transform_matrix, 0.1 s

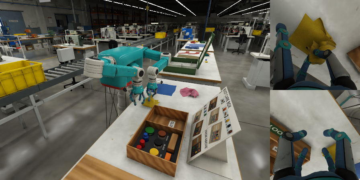R 304 -299 121, 1 0 -100, -2 100 0, 58, tips 0 -35 123, 36 0 123, 0 36 123, -36 0 123. L 335 -98 75, 0 0 -100, 100 10 0, 1, tips 0 3 122, 85 0 118, 0 -12 123, -75 0 122. Base. Camera 676 -1057 616, -41 80 -43, 89 46 -1
right matrix: -1.000 -0.021 0.005 0.304 -0.021 1.000 0.003 -0.299 -0.006 0.003 -1.000 0.121; gripper: 0.058; thumb: 0.000 -0.035 0.123; index: 0.036 0.000 0.123; middle: 0.000 0.036 0.123; ring: -0.036 0.000 0.123
left matrix: -0.096 0.995 0.004 0.335 0.995 0.096 0.000 -0.098 0.000 0.004 -1.000 0.075; gripper: 0.001; thumb: 0.000 0.003 0.122; index: 0.085 0.000 0.118; middle: 0.000 -0.012 0.123; ring: -0.075 0.000 0.122
base: 0.000 0.000 0.000

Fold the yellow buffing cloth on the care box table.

right index: 0.036 0.000 0.124; middle: 0.000 0.036 0.124
left matrix: -0.105 0.995 0.003 0.333 0.995 0.105 0.000 -0.083 0.000 0.003 -1.000 0.067; gripper: 0.000; thumb: 0.000 -0.012 0.112; index: 0.086 0.000 0.117; middle: 0.000 0.010 0.108
